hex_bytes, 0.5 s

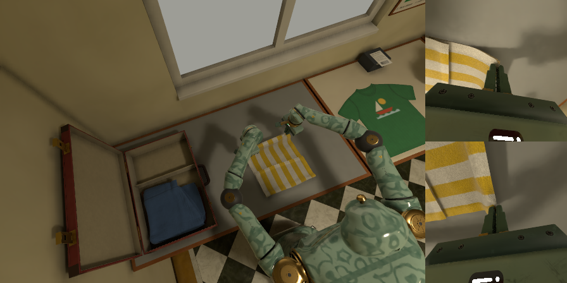R 339 1047 515, -1 100 4, -44 -4 90, 4. L 113 1042 407, -2 100 4, -43 -4 90, 4. Base. Camera 1110, -7 91 41, 100 7 0

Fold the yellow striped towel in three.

80F5ED5EA72880882EFFF81A6215DE71A800826FFF800800800
